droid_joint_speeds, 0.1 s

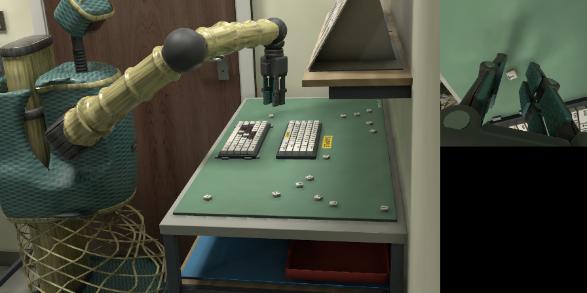R joints 125 20 72 94 -57 -87 19, 694 53 67, -3 -4 -100, 74 -67 0, 30. Torso joints 359. Base. Camera 805 -1936 600, -14 93 -33, 99 13 -7

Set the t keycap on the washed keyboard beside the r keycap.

[-0.15, 0.11, 0.26, 0.15, -0.22, -0.03, -1.43, 0.73, -0.020, 0.000, 0.000, 0.00]
